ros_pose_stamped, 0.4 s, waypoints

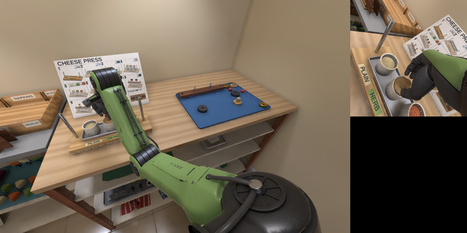R 647 -82 977, 5 -7 -100, 95 32 2, 34, tips 15 22 124, 24 71 125, 6 71 125, -10 41 65. Base. Head -38 41. Camera 117 -52 1352, 59 -46 -66, -61 -79 0
pose: {position: {x: 0.6466, y: -0.0820, z: 0.9768}, orientation: {x: 0.581, y: 0.813, z: -0.014, w: 0.039}}
gripper: {position: 0.0336}
thumb: {thumb_x: 0.0149, thumb_y: 0.0224, thumb_z: 0.1241}
index: {index_x: 0.0239, index_y: 0.0710, index_z: 0.1254}
middle: {middle_x: 0.0062, middle_y: 0.0709, middle_z: 0.1249}
ring: {ring_x: -0.0099, ring_y: 0.0405, ring_z: 0.0651}
base: {forward: 0.0000, left: 0.0000, turn_left: 0.000}
head: {pan: -0.661, tilt: 0.721}

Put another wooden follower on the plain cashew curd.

pose: {position: {x: 0.6512, y: -0.1325, z: 1.0330}, orientation: {x: 0.648, y: 0.760, z: 0.006, w: 0.051}}
gripper: {position: 0.0335}
thumb: {thumb_x: 0.0145, thumb_y: 0.0222, thumb_z: 0.1241}
index: {index_x: 0.0239, index_y: 0.0706, index_z: 0.1253}
middle: {middle_x: 0.0067, middle_y: 0.0709, middle_z: 0.1249}
ring: {ring_x: -0.0099, ring_y: 0.0404, ring_z: 0.0656}
head: {pan: -0.658, tilt: 0.722}
